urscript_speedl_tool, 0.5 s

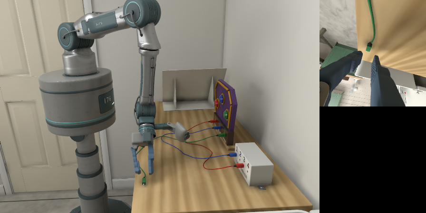R -58 516 777, 4 70 -72, 100 0 6, 28. Base. Camera 562, -1 32 95, 100 3 0

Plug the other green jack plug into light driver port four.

speedl(in_tool([0.005, -0.015, 0.003, 0.04, -0.02, 0.04]), a=5)
rq_move(175)
set_base([0.000, 0.000, 0.000])
